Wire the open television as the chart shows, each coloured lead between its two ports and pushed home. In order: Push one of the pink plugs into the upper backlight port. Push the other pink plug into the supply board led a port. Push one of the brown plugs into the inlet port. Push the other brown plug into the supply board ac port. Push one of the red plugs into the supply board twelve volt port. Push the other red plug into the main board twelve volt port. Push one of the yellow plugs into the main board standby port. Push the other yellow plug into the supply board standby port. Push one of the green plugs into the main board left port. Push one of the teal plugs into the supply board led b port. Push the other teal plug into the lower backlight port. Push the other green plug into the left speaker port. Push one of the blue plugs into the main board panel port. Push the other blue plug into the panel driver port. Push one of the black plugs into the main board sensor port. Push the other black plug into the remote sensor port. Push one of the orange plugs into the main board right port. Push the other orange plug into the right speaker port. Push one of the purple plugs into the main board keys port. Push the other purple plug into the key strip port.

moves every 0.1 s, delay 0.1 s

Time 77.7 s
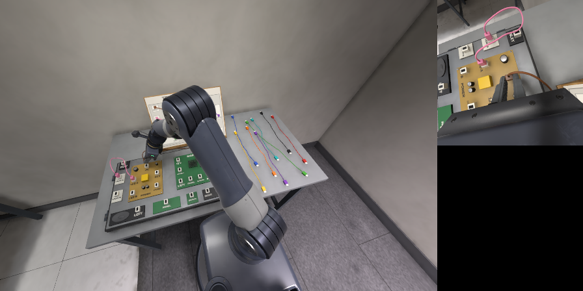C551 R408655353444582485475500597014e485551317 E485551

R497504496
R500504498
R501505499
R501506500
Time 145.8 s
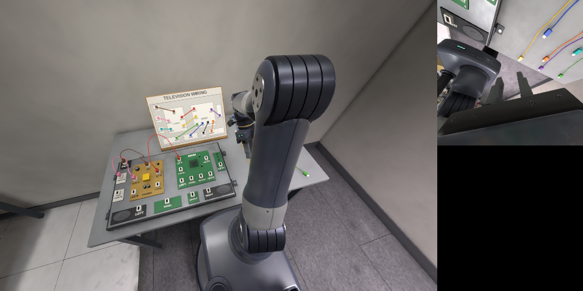C551 R538631342523585453556528578031e528530303 E485551

R528514491498524486500
R525520492496522485500
R523527493494521484500
R518535494493519483500
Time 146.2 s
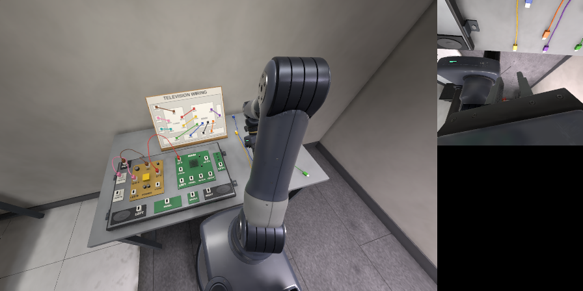C551 R550638339522578441585515551031e533534311 E485551

R515543494491516483500
R512547494489512486500
R510544493489508492500
R507535492492505496500
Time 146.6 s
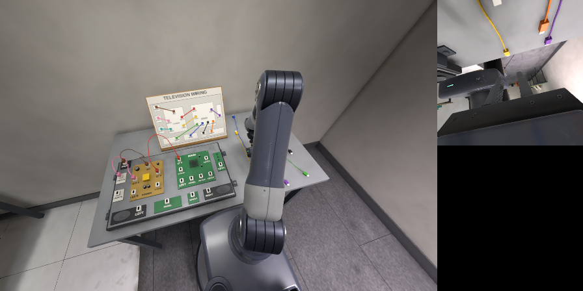C551 R556658336523562425596500529031e537548331 E485551

R504521494496502499500
R501509496
R500503498
hold
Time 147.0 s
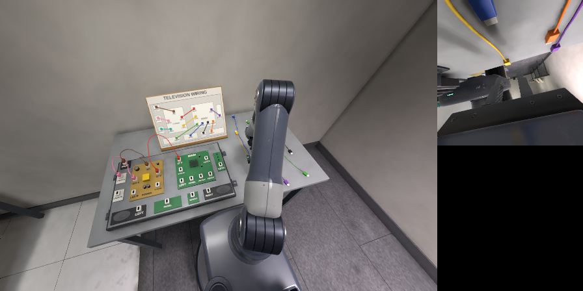C551 R558666334521557421596500526031e540558341 E485551

hold
hold
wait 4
R501509489500498500500
R503519480500497500500
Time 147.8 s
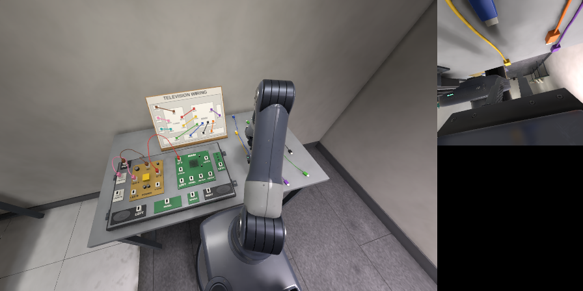C551 R558666334522557421596500526031e540558341 E485551

R504521480
R503519485501499500500
R502516491501499500500
R501512494
